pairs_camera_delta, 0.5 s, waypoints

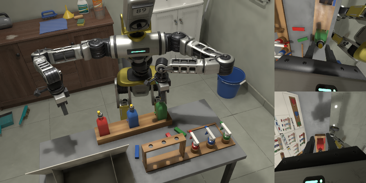R -355 88 1172, 6 75 66, -47 -56 68, 39. L 131 29 1303, 6 74 67, -23 -64 73, 34. Base. Camera 1101, -6 -74 -67

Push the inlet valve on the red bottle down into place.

R: position x=+114 y=-8 z=+32 rotation rx=-1.1 ry=-16.4 rz=-14.7 | L: position x=+1 y=-14 z=-12 rotation rx=-0.1 ry=-0.8 rz=-0.6 | base forward=+0 left=+0 turn_left=+0.0
